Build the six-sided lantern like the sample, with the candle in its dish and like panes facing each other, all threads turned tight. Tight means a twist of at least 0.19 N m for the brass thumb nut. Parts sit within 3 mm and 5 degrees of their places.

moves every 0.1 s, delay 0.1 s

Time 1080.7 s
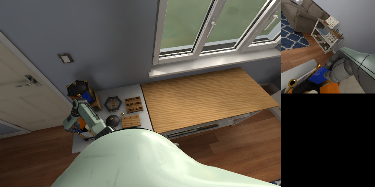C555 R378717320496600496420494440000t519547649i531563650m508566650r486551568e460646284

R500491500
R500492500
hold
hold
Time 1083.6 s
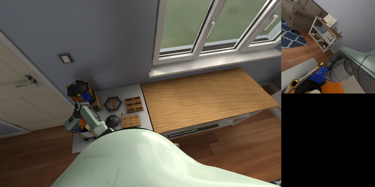C555 R378721320494600497418493444000t519546649i531564650m509567650r486552567e462647283

Rt502505499i499497499r500498503
R500500500t501504499r500498504
Rt501504499i500498499m499499499r500499504
Rr500499504
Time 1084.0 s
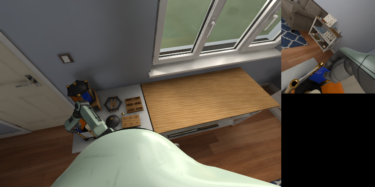C555 R378721320494600497418493444001t519546649i531564650m509567650r486550571e462647283

Rt501503499
R500500500r500499502
Rt501502500i499498500m500499500r500500501
Rt500501500i500499500r500501500
Rt500500499i500501500m500501500r500500499
Rt500499500r500500499
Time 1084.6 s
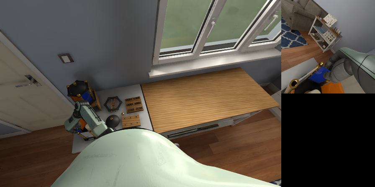C555 R378721320494600497418493444003t519545649i531565650m508568650r486549574e462647283

Ri500501500m500501500
Rt500499500i500502500m500502500
Rt500497500i500503500m500504500
Rt500496500i500507500m500505500r500500502
Rm500503500r500500503
Rm500501500r500499504
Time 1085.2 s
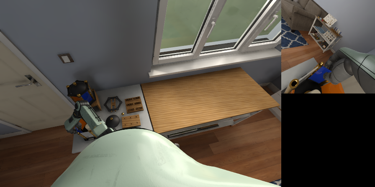C555 R378721320494600497418493444009t519542649i531569650m508572650r487549574e462647283

Ri499501500r500499503
Rr500500502
Rt500499500r500500502
R500495500t500496500i500504500m500504500
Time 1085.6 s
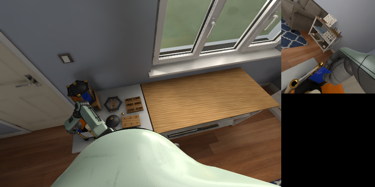C555 R378721320494600497418493444013t519540649i531573650m508573650r487548579e462647283

R500489500t500492500i500507500m500507500
R501484500t500490500i500510500m500510500
R502481501t500489500i500511500m500511500
R505482506500501500500t500491500i500509500m500509500
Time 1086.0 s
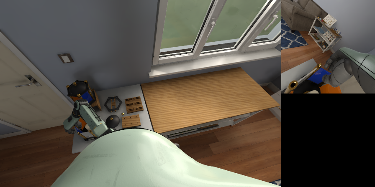C555 R378717320494600497418493444027t519533649i530579650m508579650r487548580e463648282

R511484513500502500500m500505500
R519485522500504499500
R525486529500505499500
R529485533500505499500
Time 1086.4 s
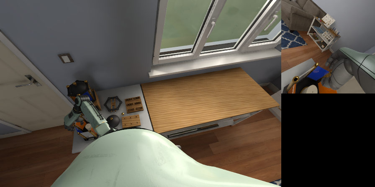C555 R385709327494600498415494447044t519525649i531588650m508588650r487548580e467649284

R531484535500505498500
R532484536500505498500
R531483537500505498500
R531483537500505498500
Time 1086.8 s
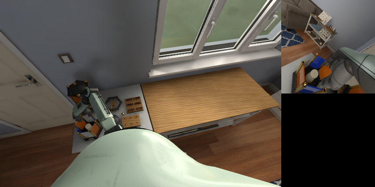C555 R399702343496600498411495454044t519525649i531588650m508588650r487548580e471647291

R531484536501505498500
R531484535501505498500
R531483536501506498500
R532484536500506498500
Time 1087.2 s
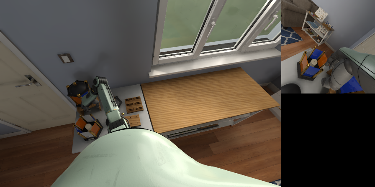C555 R411695357497600499408497461044t519525649i531588650m508588650r487548580e475644297

R531483536500505498500
R531483536501505498500
R531484536501505499500
R531484535500505499500
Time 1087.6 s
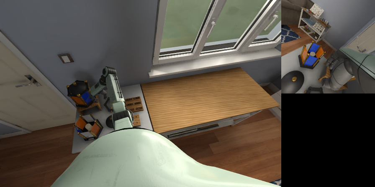C555 R425688373500600499405500469044t519525649i531588650m508588650r487548580e479639306

R531483535501506498500
R531483536501506498500
R530484535501505498500
R527485532501504498500
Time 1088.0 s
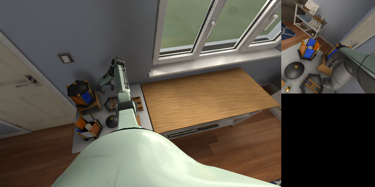C555 R439681389501600500403501477044t519525649i531588650m508588650r487548580e484630317

R523488526501504499500
R516491518501503499500
R509495510
R503497504
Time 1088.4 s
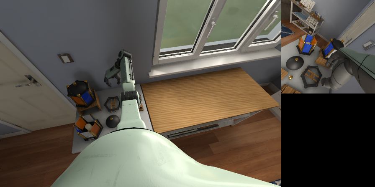C555 R450675400503600500402503482044t519525649i531588650m508588650r487548580e488621325

R501499501500501500500
hold
hold
R500501500
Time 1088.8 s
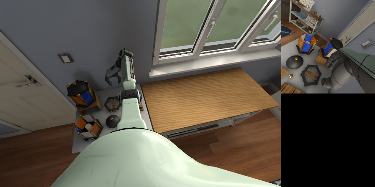C555 R451675401503600500401503483044t519525649i531588650m508588650r487548580e489620326

R500503500
R500506500e500506500
R500510500e500512500
R500514500e500516500
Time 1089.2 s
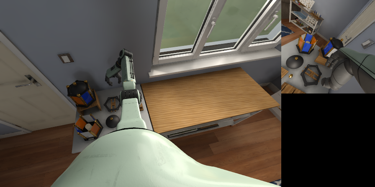C555 R451675401503600500401503483044t519525649i531588650m508588650r487548580e489620326

R500518500e500518500
R500522500e500520500
R500525500e500521500
R500524500e500521500
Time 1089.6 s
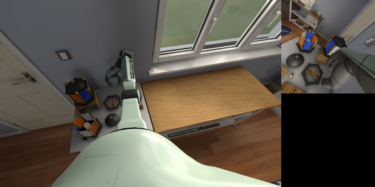C555 R451676401503600500401503483044t519525649i531588650m508588650r487548580e489620326

R500522500e500521500
R500520500e500521500
R500520500e500521500
R500520500e500521500
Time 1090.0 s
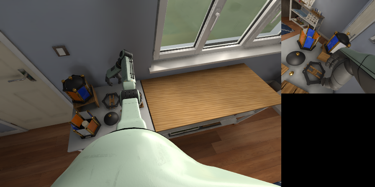C555 R451677401503600500401503483044t519525649i531588650m508588650r487548580e489620326

R500521500e500521500
R500520500e500521500
R500520500e500521500
R500521500e500521500
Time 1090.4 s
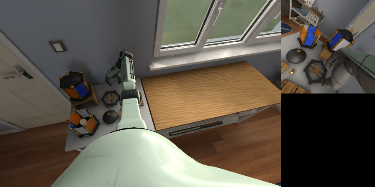C555 R451676401503600500401503483044t519525649i531588650m508588650r487548580e489620326

R500520500e500521500
R500520500e500521500
R500522500e500521500
R500521499e500521500
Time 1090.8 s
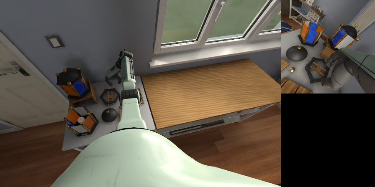C555 R451676401503600500401503483044t519525649i531588650m508588650r487548580e489620326

R500520500e500520500
R500519500e500520500
R500519500e500520500
R500519500e500520500
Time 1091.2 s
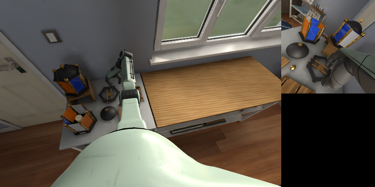C555 R451676401503600500401503483044t519525649i531588650m508588650r487548580e489621326

R500521500e500520500
R500520500e500520500
R500519500e500520500
R500519500e500520500
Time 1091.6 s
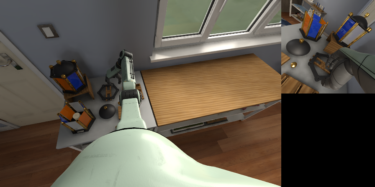C555 R451677401503600500401503483044t519525649i531588650m508588650r487548580e489620326

R500520500e500520500
R500520500e500520500
R500517500e500520500
R500513500e500520500
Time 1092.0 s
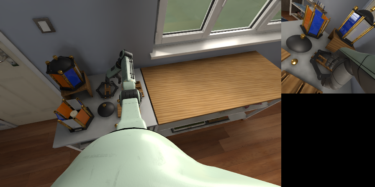C555 R451676401503600500401503483044t519525649i531588650m508588650r487548580e489621326

R500509499e500514500
R500505499e500506500
Re500501500
R500501500
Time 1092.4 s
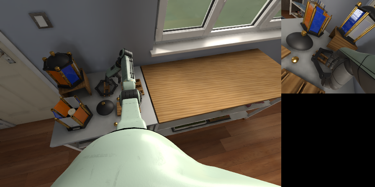C555 R451675401503600500401503483044t519525649i531588650m508588650r487548580e489620326

hold
hold
hold
R500504500
R499509500500499500500
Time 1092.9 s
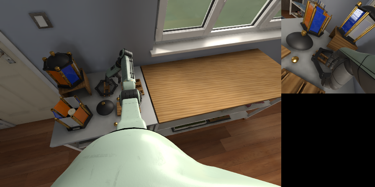C555 R450675401503600500401503483044t519525649i531588650m508588650r487548580e489620326

R499513500
R500516500
R500516500
R500514500
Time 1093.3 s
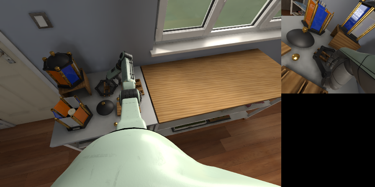C555 R450682401503600500402503483044t519525649i531588650m508588650r487548580e489619327

R500510500
R500506500
R500503500
hold
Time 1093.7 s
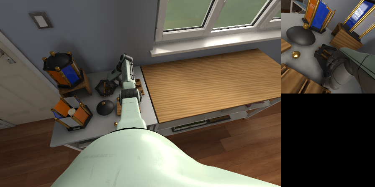C555 R450684401503600500402503483044t519525649i531588650m508588650r487548580e488619327

hold
R500500500t501503500i500499500
R501498500t501507499i500497499m500498499r500500499
R500496500t501512498i500495499m500495499r500500497
R500495500t501515497i499493499m500493498r500500496
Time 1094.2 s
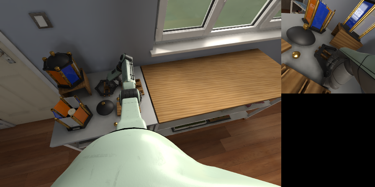C555 R450684401503600500402503483036t520530648i531585649m508586649r487548579e489619326

Rt501511498m500495499r500500496
Rt499493501i500501501m500501501r500500503
Rt500498501i501500501m500500501r500500504
Rt501509498i500495499m500496499r500501501
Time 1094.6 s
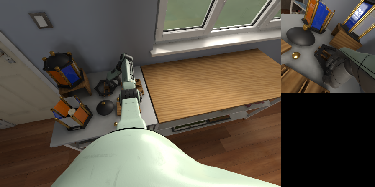C555 R450683401503600500402503483033t520532648i530584650m508584649r487548578e489620326

Rt502522494i499489497m500490497r500500496
Rt502524493i499488497m499488496r500500496
Ri499488497r500500497
Rr500500497
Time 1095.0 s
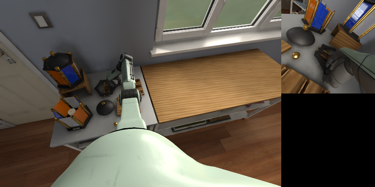C555 R450683401503600500402503483027t520535648i530582650m508582649r487548575e488620327

R500499500r500500497
R500496500r500501497
R500493500r500501497
R500490500
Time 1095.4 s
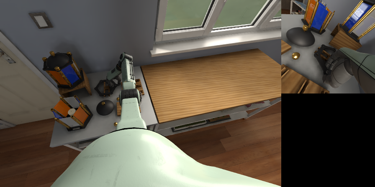C555 R450682401503600500402503483027t520535648i530581650m508582649r487549572e489620326

R500487500m500489496r500501497
R500488500500500500500
R500490499
Rr500502498
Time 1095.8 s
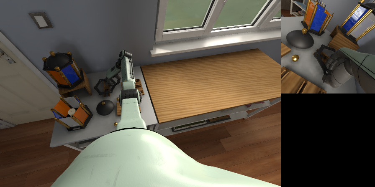C555 R450677401504600501402504483027t520536648i530581650m509582649r486550569e488620326

hold
hold
hold
R500499500
R500496500
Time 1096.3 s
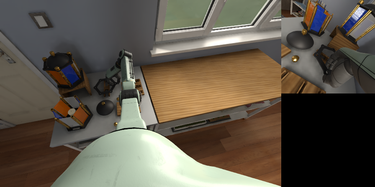C555 R450676401504600500402504483027t519536648i530581650m509582649r486552567e488620326

R500490500e500491500
R500483500e500483500
R500478500e500479500
R500475499e500480500
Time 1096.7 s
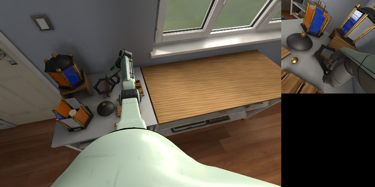C555 R450676401504600501402504483027t519536648i530581650m509582649r486552567e488621326

R500475500e500480500
R500479500e500481500
R500482500e501481500
R500481500e501481500
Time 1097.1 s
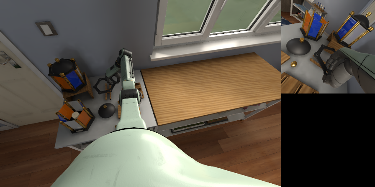C555 R450674401504600501402504483027t519536648i530581650m509582649r486552567e488621326

R500481500e501481500
R500481500e501481500
R500481500e501481500
R500480500e501481500
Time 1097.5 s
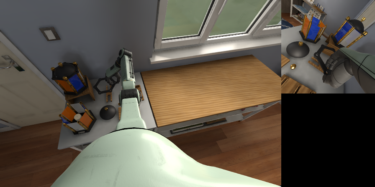C555 R450674401504600501402504483027t519536648i530581650m509582649r486552567e488621326

R500480499e501481499
R500480499e501480499
R500480500e500479500
R500480500e500480500
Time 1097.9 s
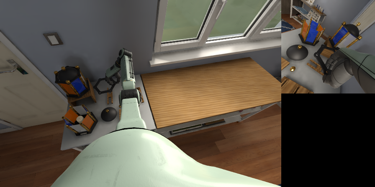C555 R450675401504600501402504483027t519536648i530581650m509582649r486552567e488620326

R500481500e501481500
R500485500e501481500
R500491500e501486500
Re501494499
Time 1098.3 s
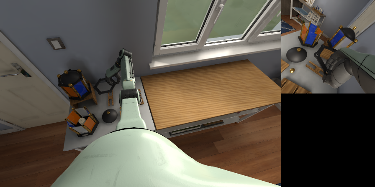C555 R450676401504600500402504483027t519536648i530581650m509582649r486552567e488620326

Rt503521493m498488496
hold
R500498500500500501500
hold
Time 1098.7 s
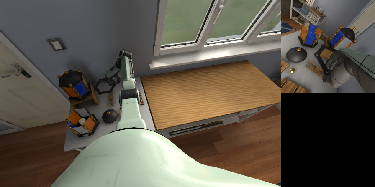C555 R450676401504600500402504483027t520536648i530582650m508582650r486552567e488620326

R500497498
R498495495
R495489491
R491482484500500501500
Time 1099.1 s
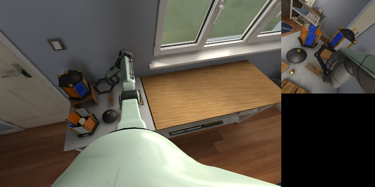C555 R450675400503600501402503483027t520536648i530582650m508582650r486552567e488621325

R487477477
R483476470500500502500
R481477466
R478483462499500502500
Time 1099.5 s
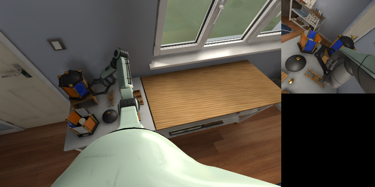C555 R443665389502600502401502483027t520536648i530582650m508582650r486552567e486629318

R476490459
R476496457499500502500
R476501457
R476506458499500502500
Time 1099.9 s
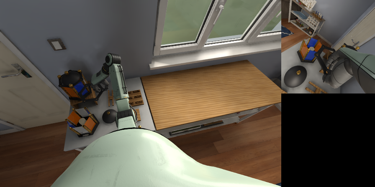C555 R433661371500600502401500483027t520536648i530582650m508582650r486552567e483639307

R476509458
R476511459499500502500
R476513460499500502500
R477514460499500502500
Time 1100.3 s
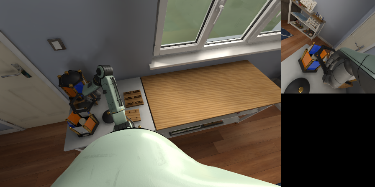C555 R422666353498600502401499483027t520536648i530582650m508582650r486552567e480648293

R479514463t501521494
R483513469500500502500
R487513477
R493515487
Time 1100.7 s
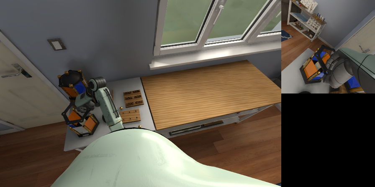C555 R412673337497600502401497484027t519536648i530582650m508582650r486552567e480655278

R497516495
R499511499
R500505499
R501501500
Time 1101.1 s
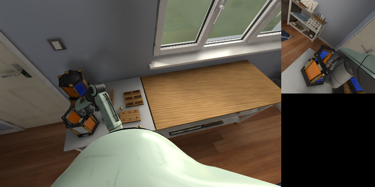C555 R412678335497600502401497484027t519536648i530582650m508582650r486552567e481656276

R501500500500500501500
R500499500
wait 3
R500500500
R500502500
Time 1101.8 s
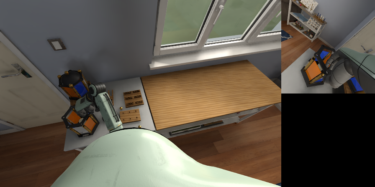C555 R412678335496600502401497484027t519536648i530582650m508582650r486552567e481656276

R500504500500499501500
R500505499
R500505499
R500505500
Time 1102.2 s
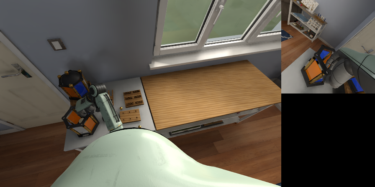C555 R411680335496600502402496483027t519536648i530582650m508582650r486552567e482656275

R501505500
R501505500
R500505500
R500505500
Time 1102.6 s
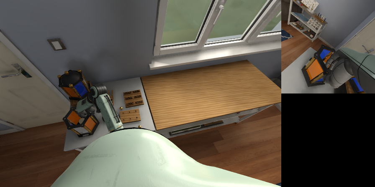C555 R412683335496600502402496483027t519536648i530582650m508582650r486552567e482656274

R500505500
R500504500m499487495
R500503500
hold
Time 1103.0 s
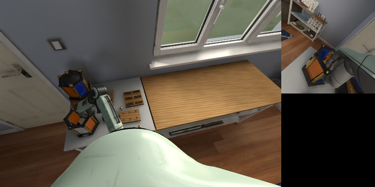C555 R411685335496600502402496483027t519536648i530582650m508582650r486552567e482657274

hold
R500500499t502516495i500492498m500490496
Rt501505499i500497500m500497499
R500500500500500500500t500499500i500501500m500501500
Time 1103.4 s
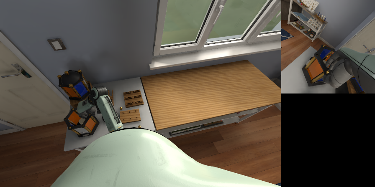C555 R411685335496600502402496483027t519535648i530582650m508582649r486552567e483657274

hold
Rt500499500i500501500m499501500
Ri500501500
Rt500498500i500503500m500503500
Rt500492500i500506500m500506500r500498504
Rt500491500r500498506
Ri500502500m500502500r500499506
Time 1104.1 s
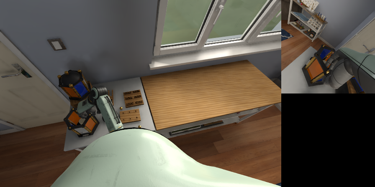C555 R411685335496600502402496483037t519531648i530586650m508587650r487552568e482657274

Rt501498501i500499500m501499500r500499507
R501496500m501498500r500499506
R501490500r500498505
R500483500m500499500r500499503
